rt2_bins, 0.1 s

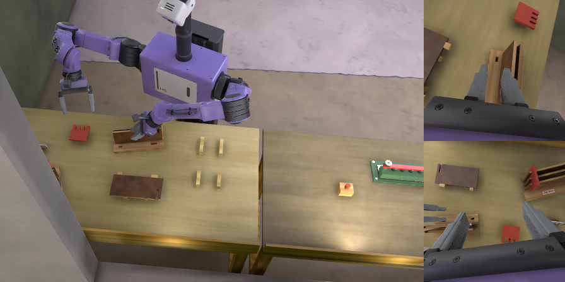R 431 -268 311, 43 29 -85, 61 -79 4, 94. L 345 -87 144, 27 -58 -77, -85 -52 9, 26. Base. Camera 1199 557 1666, -53 -18 -83, -41 91 6

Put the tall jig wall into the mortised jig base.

0 128 128 128 128 128 128 0 141 134 127 121 137 126 184 128 128 128
